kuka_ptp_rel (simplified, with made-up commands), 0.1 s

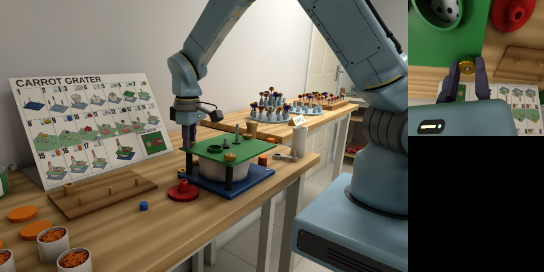R joints -54 37 -40 110 19 52 -36, 490 200 108, 0 0 -100, -30 95 0, 25. Torso joints 507. Camera -3 691 328, 64 -72 -28, -75 -67 2

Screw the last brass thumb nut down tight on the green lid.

PTP_REL {A1 -1.74, A2 1.36, A3 -3.03, A4 -0.32, A5 2.10, A6 1.44, A7 9.10}
GRIP(17.2)
